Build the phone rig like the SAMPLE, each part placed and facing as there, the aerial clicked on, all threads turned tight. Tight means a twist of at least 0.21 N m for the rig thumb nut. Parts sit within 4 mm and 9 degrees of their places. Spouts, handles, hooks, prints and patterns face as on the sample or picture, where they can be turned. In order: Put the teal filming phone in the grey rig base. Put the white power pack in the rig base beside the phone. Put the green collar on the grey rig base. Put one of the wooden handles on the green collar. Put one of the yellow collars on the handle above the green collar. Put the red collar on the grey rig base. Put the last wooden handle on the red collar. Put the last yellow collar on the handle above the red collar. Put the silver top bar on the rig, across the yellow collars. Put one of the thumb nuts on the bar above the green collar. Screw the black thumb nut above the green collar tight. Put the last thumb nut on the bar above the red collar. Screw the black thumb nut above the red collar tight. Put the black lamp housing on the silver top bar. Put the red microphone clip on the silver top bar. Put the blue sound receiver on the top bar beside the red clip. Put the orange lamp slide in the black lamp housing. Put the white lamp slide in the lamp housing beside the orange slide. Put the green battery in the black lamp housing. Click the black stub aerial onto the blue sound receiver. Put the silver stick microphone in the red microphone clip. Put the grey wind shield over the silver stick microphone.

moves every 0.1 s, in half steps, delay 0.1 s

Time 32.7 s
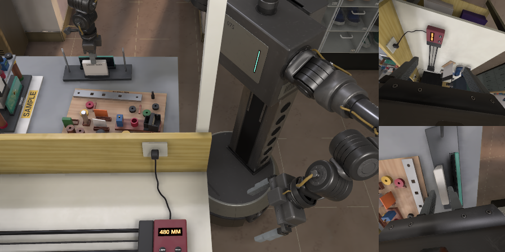C554 R404776532498600499489501599031e434688582 L545713335443582497506500400110e640674357

R555488451497438511500
R564502443496430512500
R568510438493426511500e496498489
R569516436490424511500e495498487
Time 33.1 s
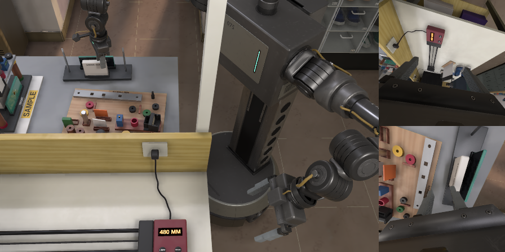C554 R415774522491599495448500586041e434686582 L545713335443582497506500400110e640674357

R569518436487424510500
R570520437489426509500
R572520436486426508500
R572520436484426505500
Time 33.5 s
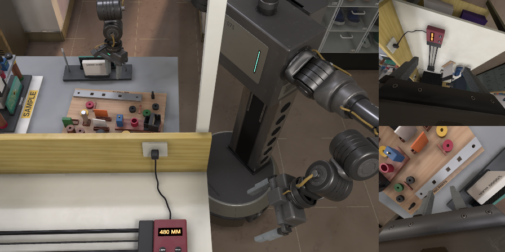C554 R429778509490598483412499547041e433687578 L545713335443582497506500400110e640674357

R572518436485426502500
R574518437484424500500e488516468
R577522438484424500500
R575524439485426498500
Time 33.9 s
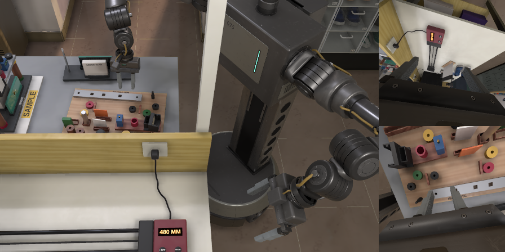C554 R444782496501595470400500496041e430691573 L545712335443582497506500400110e640674357

R575530442485428495500
R571536444486430492500
R559540455489440493500
R540542469492460495500e491526454
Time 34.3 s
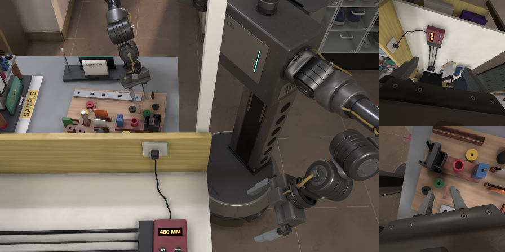C554 R459788484521592466414500448041e427697562 L545713335443582497506500400110e640674357

R520532483496478498500
R509518495
R503504501
hold
